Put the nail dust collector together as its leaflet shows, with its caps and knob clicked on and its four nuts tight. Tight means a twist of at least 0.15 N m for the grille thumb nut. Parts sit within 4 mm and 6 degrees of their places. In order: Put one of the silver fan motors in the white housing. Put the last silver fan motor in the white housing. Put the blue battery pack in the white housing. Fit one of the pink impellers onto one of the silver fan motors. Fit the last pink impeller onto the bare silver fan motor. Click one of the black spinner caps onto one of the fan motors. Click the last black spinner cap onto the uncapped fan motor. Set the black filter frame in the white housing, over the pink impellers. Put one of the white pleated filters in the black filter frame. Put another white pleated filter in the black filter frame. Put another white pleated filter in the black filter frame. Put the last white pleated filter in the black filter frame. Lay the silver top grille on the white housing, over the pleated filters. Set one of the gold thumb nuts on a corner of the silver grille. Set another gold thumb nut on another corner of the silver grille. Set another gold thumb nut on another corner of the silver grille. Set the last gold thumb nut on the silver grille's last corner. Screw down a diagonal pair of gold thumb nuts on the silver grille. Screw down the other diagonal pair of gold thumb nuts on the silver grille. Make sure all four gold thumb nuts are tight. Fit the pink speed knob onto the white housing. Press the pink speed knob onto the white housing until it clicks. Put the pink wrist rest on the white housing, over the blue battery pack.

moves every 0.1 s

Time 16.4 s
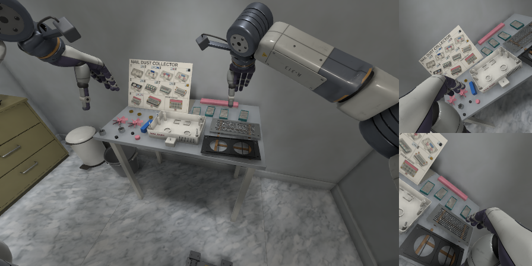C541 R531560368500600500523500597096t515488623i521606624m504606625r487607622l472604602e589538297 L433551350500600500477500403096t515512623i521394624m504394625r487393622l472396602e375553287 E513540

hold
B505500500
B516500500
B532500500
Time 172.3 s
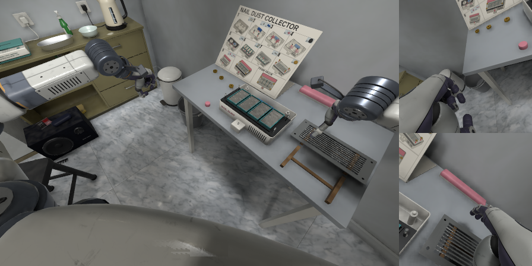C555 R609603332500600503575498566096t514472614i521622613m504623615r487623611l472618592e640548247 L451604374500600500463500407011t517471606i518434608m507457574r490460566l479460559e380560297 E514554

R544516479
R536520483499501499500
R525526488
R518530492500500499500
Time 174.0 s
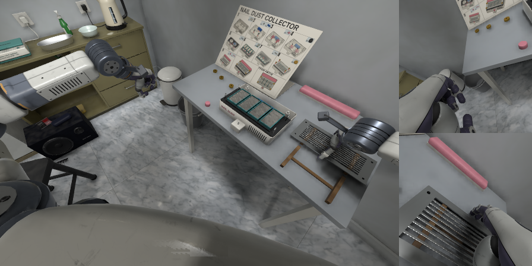C555 R626628324502600501576498565096t514472614i521622613m504623615r487623611l472618592e643556235 L451604374500600500463500407011t517471606i518434608m507457574r490460566l479460559e380561296 E514554

Re500496502
hold
Rt501503502i500495504m500494504r500495504l500494505
Rt501512507i500489508m500488508r500489508l500488510
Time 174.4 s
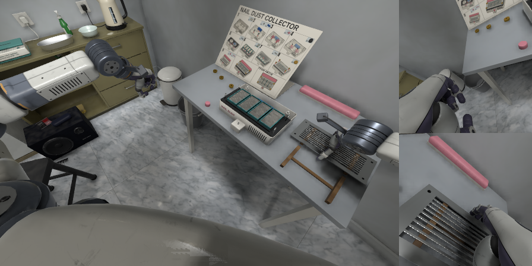C555 R626628324502600502576497565096t514472614i521621614m504622615r487622612l472616593e643555236 L451604374500600500463500407011t517471606i518434608m507457574r490460566l479460559e380562296 E514554

Rt501511507i500488508m500488508r500489508
Rt501506504i500493504m500495503r500494504l500499501
Rt501501499i500497500m500504497r500498501l500503498
Rt500505501i500496501m500503497r500498500
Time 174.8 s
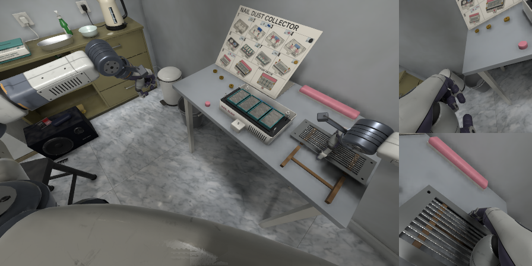C555 R626628324502600502576497565096t515476617i521616619m504614621r487615618l472609599e643555236 L451604374500600500463500407011t517471606i518434608m507457574r490460566l479460559e380562297 E514554

Rt499506502i500497501m500501498
Rt499508503i500494503m500496501r500499500l500498501
Ri500492504m500496502l500497502
hold
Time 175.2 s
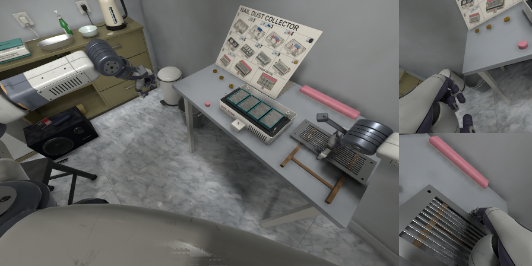C555 R626628324502600502576497565096t515479618i521617618m504614620r487615617l472607600e643555236 L451604374500600500463500407011t517471606i518434608m507457574r490460566l479460559e380562297 E514554

hold
hold
R500490500t499505502r501499500
R500478500
R500461501
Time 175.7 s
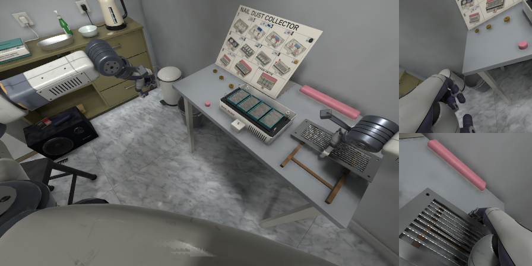C555 R626623324502600501576497565096t515479618i522616619m504614621r488616617l472607601e643554235 L451604374500600500463500407011t517471606i518434608m507457574r490460566l479460559e380561296 E514554

R497450502
R487447508
R475452515501500500500
R461469523e493488535
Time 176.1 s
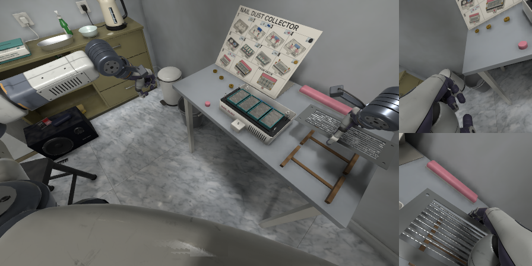C555 R622606327502600502576497565096t515480618i522616619m504614621r488616616l472607601e643550236 L451604374500600500463500407011t517471606i518434608m507457574r490460566l479460559e380562297 E514554

R453483528501499500500
R449494530501499501500
R448498531
R447500530502500501500e475499554
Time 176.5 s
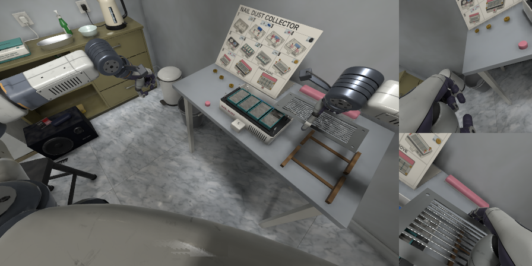C555 R600601339501600504575497566096t515480618i522616619m504614621r488616616l472607601e637547255 L451604374500600500463500407011t517471606i518434608m507457574r490460566l479460559e380561297 E514554

R447500531e472498552
R448499530502500501500e470500548
R447500530502500501500e466501546
R447499530502500501500e463500544 Le500500500
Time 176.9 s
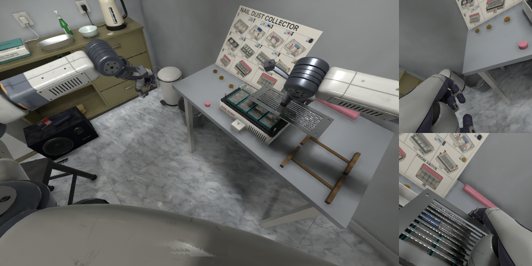C555 R579601351500600507576496565096t515480618i522616619m504614621r488616616l472607601e625547275 L451604374500600500463500407011t517471606i518434608m507457574r490460566l479460559e380561297 E514554

R448501530502499501500t498504501m501497501r499498501e461502541
R452500528e463502535
R457505524e464505530
R470508517501500500500e474505520
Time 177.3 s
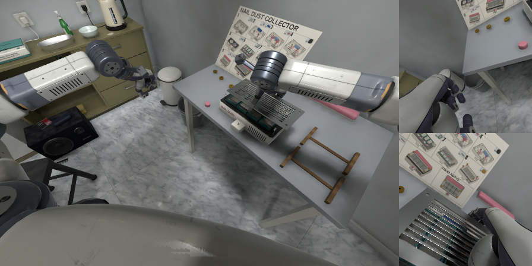C555 R563603361499600508575496566096t514479618i522616619m504614621r487615617l472607601e610549289 L451605374500600500463500407011t517471606i518434608m507457574r490460566l479460559e380562296 E514554

R482511511
R493507505
R498503501501500501500
hold
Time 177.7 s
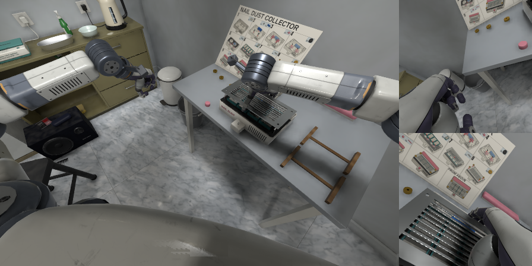C555 R558605364499600509575495566096t514479618i522616619m504614621r487615617l472607601e605550293 L451604374500600500463500407011t517471606i518434608m507457574r490460566l479460559e380561296 E514554

hold
hold
R500502500
R500505499500500499500
R500507499t500503501i499493503m500497501r501498501
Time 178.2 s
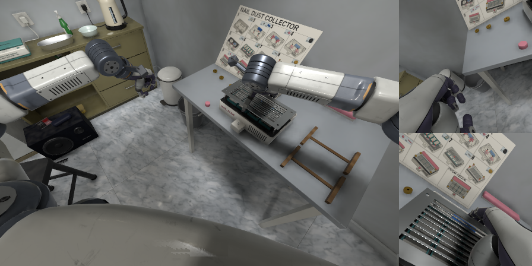C555 R558606364498600509575495566096t514479618i522616619m504614621r487615617l472607601e606551292 L451604374500600500463500407011t517471606i518434608m507457574r490460566l479460559e380561296 E514554

R499507500
R499504500499501500500
R500501500
R500499500500500500500
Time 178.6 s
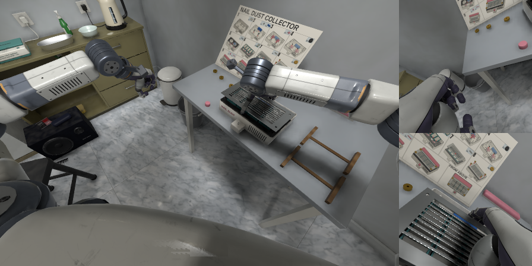C555 R558608364499600508576495565096t515479618i521616619m504614621r488615617l472607601e605552293 L451604374500600500463500407011t517471606i518434608m507457574r490460566l479460559e380561296 E514554

hold
hold
R501499500
R501499500501499499500
hold
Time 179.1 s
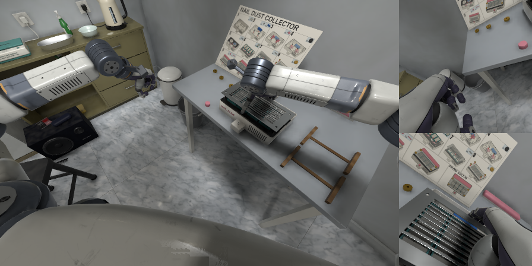C555 R558608364499600509575495566096t515479618i521616619m504614621r488615617l472607601e605552293 L451604374500600500463500407011t517471606i518434608m507457574r490460566l479460559e380561296 E514554

hold
hold
R500501500
R500502500499501500500
R500503500
